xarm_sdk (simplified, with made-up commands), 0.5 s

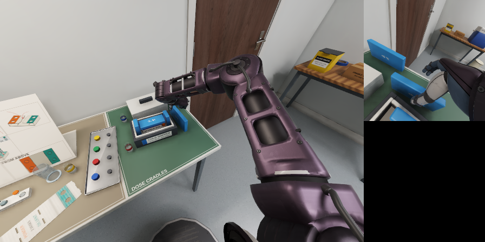R 629 -136 123, 34 10 -94, 29 -96 0, 64, tips 13 1 105, 20 77 105, 5 77 105, -8 33 56, -18 33 50. Base. Camera 129 -23 550, 66 -18 -73, -26 -96 0
arm.set_servo_cartesian([629.3, -135.9, 122.7, -179.9, -20.7, 16.8])
arm.set_gripper_position(673)
arm.move_thumb(12.9, 1.0, 104.5)
arm.move_index(19.8, 77.4, 105.5)
arm.move_middle(5.3, 77.4, 105.3)
arm.move_ring(-8.2, 33.4, 55.9)
arm.move_little(-17.6, 33.1, 50.0)
base.move(0.0, 0.0, 0.0)

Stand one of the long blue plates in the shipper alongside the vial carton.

arm.set_servo_cartesian([630.1, -138.9, 113.0, -180.1, -21.1, 15.4])
arm.set_gripper_position(603)
arm.move_thumb(12.9, 7.0, 104.5)
arm.move_index(19.8, 72.4, 105.5)
arm.move_middle(5.3, 71.4, 105.3)
arm.move_ring(-8.2, 33.3, 55.9)
arm.move_little(-17.4, 33.1, 50.2)
base.move(0.0, 0.1, 0.0)
